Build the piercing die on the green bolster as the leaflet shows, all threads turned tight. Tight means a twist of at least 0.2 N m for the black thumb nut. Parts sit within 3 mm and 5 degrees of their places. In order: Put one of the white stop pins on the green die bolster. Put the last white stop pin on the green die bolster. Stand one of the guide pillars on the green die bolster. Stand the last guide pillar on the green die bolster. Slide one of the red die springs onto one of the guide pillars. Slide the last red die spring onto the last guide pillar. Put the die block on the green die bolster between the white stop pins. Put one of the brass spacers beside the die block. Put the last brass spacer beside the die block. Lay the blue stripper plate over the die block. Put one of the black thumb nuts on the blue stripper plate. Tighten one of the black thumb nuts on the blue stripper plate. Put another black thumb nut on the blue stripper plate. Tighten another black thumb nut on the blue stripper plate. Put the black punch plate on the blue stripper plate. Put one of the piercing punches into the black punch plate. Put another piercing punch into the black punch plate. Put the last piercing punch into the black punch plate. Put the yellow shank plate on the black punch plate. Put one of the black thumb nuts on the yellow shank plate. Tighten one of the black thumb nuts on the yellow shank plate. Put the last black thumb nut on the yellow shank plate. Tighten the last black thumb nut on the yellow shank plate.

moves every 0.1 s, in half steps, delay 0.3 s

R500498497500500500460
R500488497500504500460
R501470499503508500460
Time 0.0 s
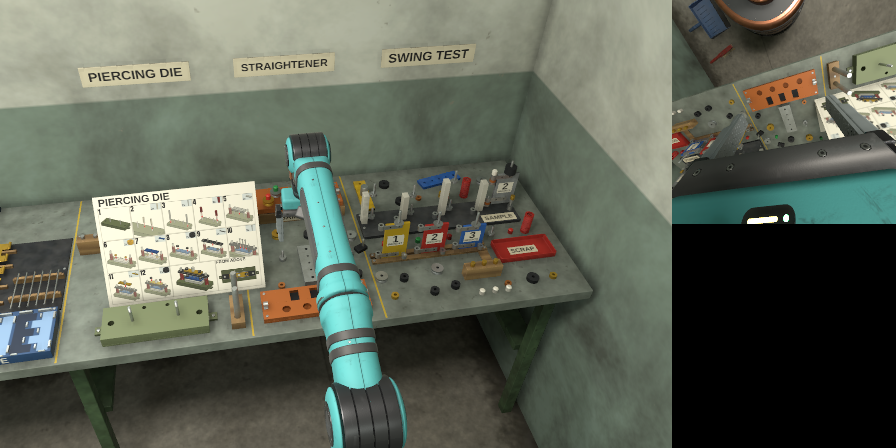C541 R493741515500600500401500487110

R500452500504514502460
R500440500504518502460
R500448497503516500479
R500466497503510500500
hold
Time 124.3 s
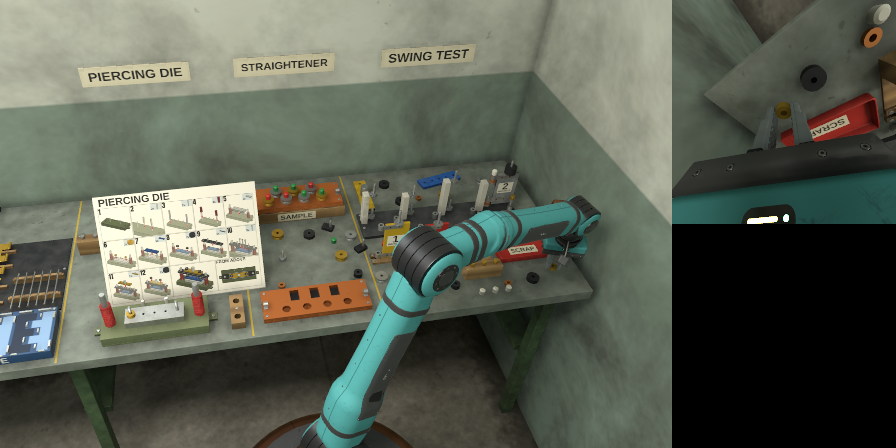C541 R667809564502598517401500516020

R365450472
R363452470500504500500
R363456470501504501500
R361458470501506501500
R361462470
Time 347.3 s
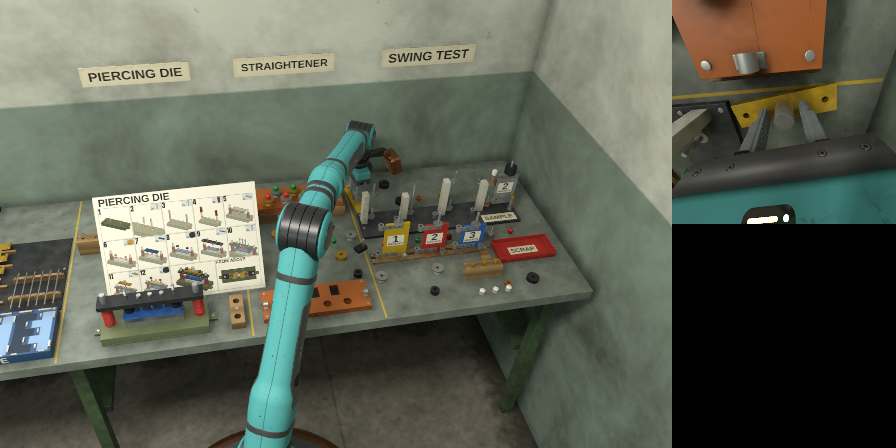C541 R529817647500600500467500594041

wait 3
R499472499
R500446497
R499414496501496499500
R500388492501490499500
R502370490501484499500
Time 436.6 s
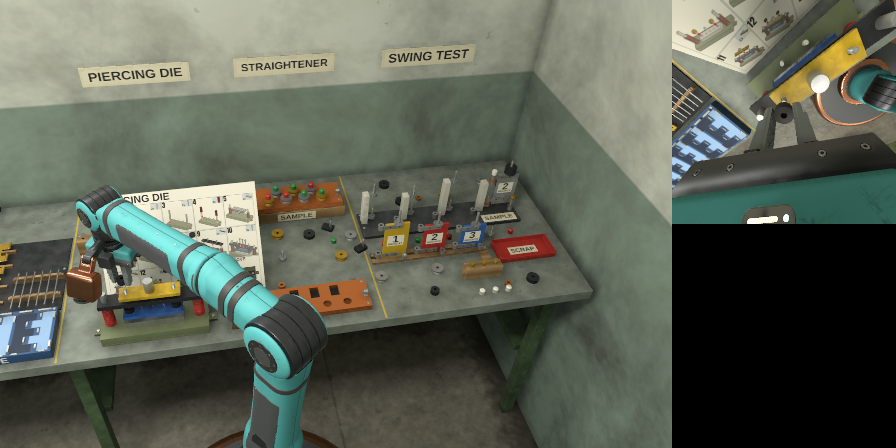C541 R380778511500600500599500484025

R501498499500436500500
hold
hold
hold
hold
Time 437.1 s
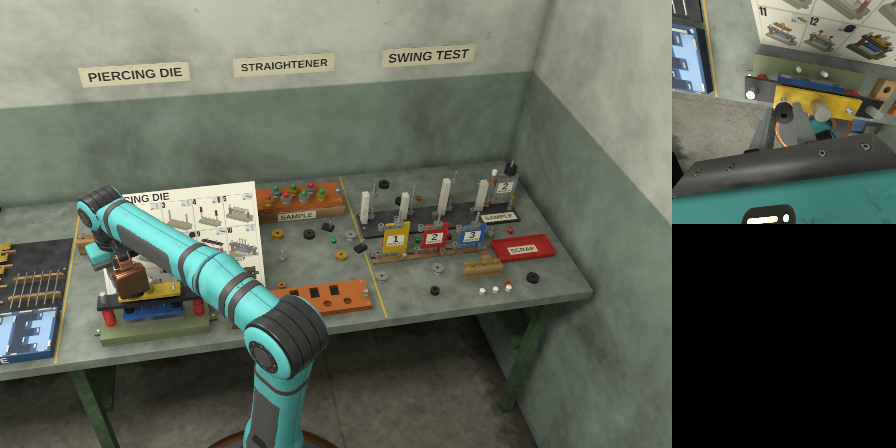C541 R380778511499600500581501558025

R501496499
R501494499
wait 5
R501498499500500500540
R501498499500500500540
R501498499500500500540
R501500499500500500540
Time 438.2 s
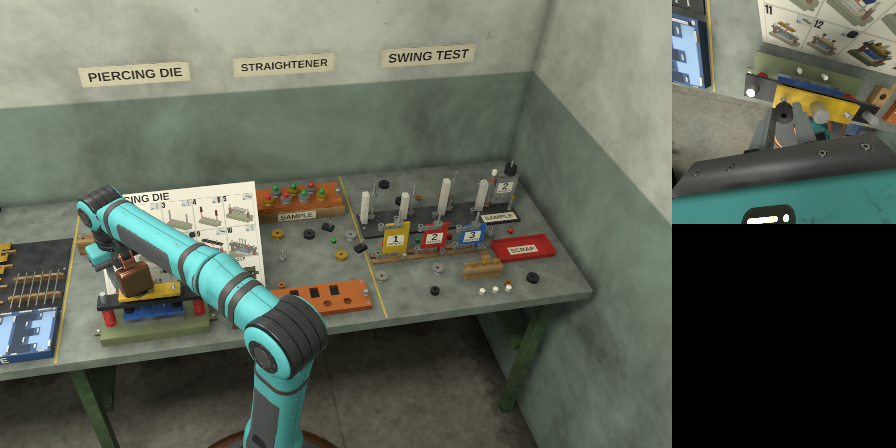C541 R380778511499600500579501561025

R501498499500500500535
hold
hold
hold
hold
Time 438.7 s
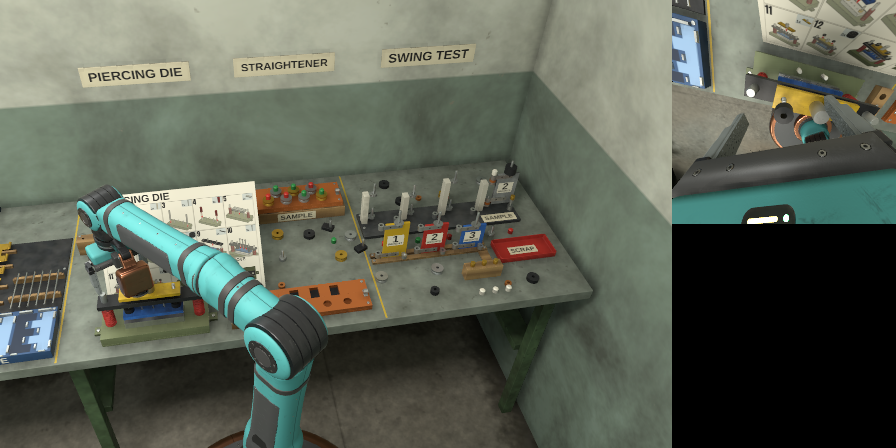C541 R380778511499600500579501561110

R503494497
R503488497
R501484499
R501482499
R500482497
R500482497
R501482499
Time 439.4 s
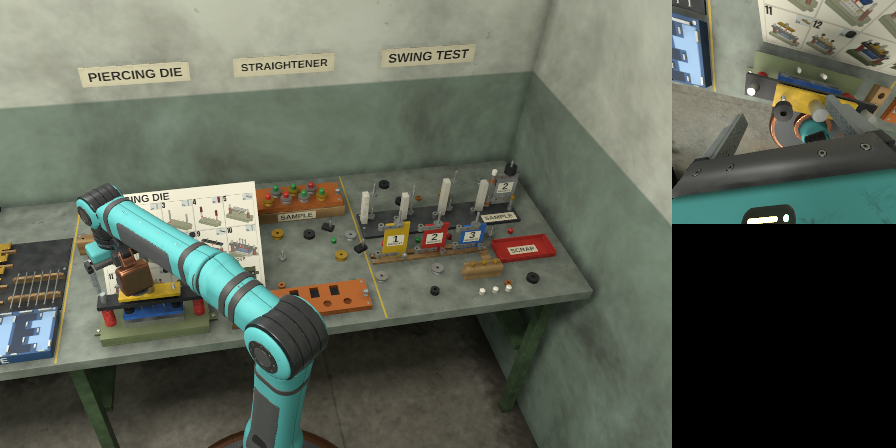C541 R380776511499600500579501561109

R501484499
R501484499
R501484499
R501482499
R501482499
